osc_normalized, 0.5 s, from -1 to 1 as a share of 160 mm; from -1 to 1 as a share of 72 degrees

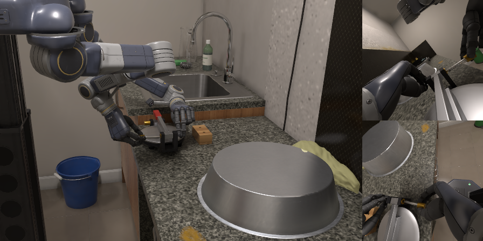R 284 104 75, 71 36 -61, 1 -87 -50, 10, tips 11 32 124, 23 57 125, 7 59 124, -10 43 56, -22 42 51. L 426 116 75, 3 -70 -72, -3 72 -70, 0, tips 15 -39 124, 23 -50 125, 7 -51 126, -10 -40 66, -21 -39 59. Base. Camera 215 -1151 617, 15 92 -36, 99 -16 1

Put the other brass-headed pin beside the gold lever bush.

[0.019, 0.000, -0.001, 0.000, 0.000, 0.000, 1.00, -0.016, -0.012, 0.011, 0.005, 0.007, 0.003, 0.002, -0.010, -0.002, 0.000, 0.000, 0.000, 0.000, 0.000, 0.000, -0.019, 0.005, -0.006, 0.006, -0.001, -0.003, 1.00, 0.002, -0.045, -0.019, -0.007, 0.032, -0.013, -0.006, 0.028, -0.018, 0.000, -0.003, -0.017, -0.001, -0.001, -0.019, 0.003, 0.000, 0.000]
